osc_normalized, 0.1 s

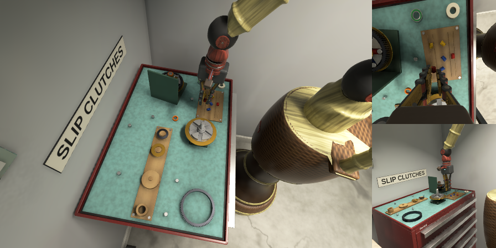R 488 81 67, 0 -1 -100, -100 -8 0, 11. Camera 452 542 609, 11 -51 -85, -94 -33 8

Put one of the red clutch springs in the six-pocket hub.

[-0.029, 0.124, 0.074, -0.004, -0.006, 0.013, 0.88]
